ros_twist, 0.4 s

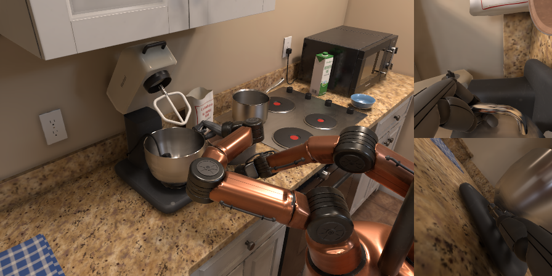R 271 466 911, 2 41 -91, 7 91 41, 25, tips 47 87 63, 22 120 81, 4 130 82, -15 121 82. L 396 533 1057, -20 78 -59, -71 -53 -47, 0, tips 11 -50 93, 19 -18 91, 5 -45 58, -9 -37 46. Camera -582 467 1670, 85 2 -53, 2 -100 0

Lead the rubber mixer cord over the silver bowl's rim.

right_twist: {linear: {x: 0.000, y: 0.000, z: 0.000}, angular: {x: 0.00, y: 0.00, z: 0.00}}
right_gripper: {position: 0.027}
right_thumb: {thumb_x: 0.000, thumb_y: 0.000, thumb_z: 0.000}
right_index: {index_x: 0.000, index_y: 0.000, index_z: 0.000}
right_middle: {middle_x: 0.000, middle_y: 0.000, middle_z: 0.004}
right_ring: {ring_x: 0.000, ring_y: 0.000, ring_z: 0.000}
left_twist: {linear: {x: 0.000, y: 0.000, z: 0.000}, angular: {x: 0.00, y: 0.00, z: 0.00}}
left_gripper: {position: 0.000}
left_thumb: {thumb_x: 0.000, thumb_y: 0.000, thumb_z: 0.000}
left_index: {index_x: 0.000, index_y: 0.002, index_z: -0.002}
left_middle: {middle_x: 0.000, middle_y: 0.000, middle_z: 0.000}
left_ring: {ring_x: 0.000, ring_y: 0.000, ring_z: 0.000}
